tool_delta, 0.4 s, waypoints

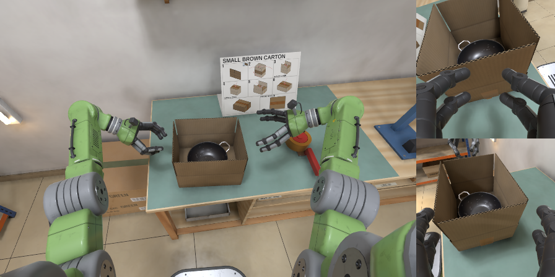R 192 551 470, -85 51 14, 16 1 99, 126, tips 19 -74 146, 18 74 147, -18 74 147, -18 -74 146. L -182 604 453, 81 59 1, -13 20 -97, 40, tips 19 28 147, 18 -28 147, -18 -28 147, -18 28 147. Base. Head -4 52. Camera 1523, 0 79 62, 100 0 0

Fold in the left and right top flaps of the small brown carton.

R441508562521504487500t500500500i500499500m500501499r500500500 L481508523506514470501t500500500i500500500m500500500r500501500 B500500500 E501500
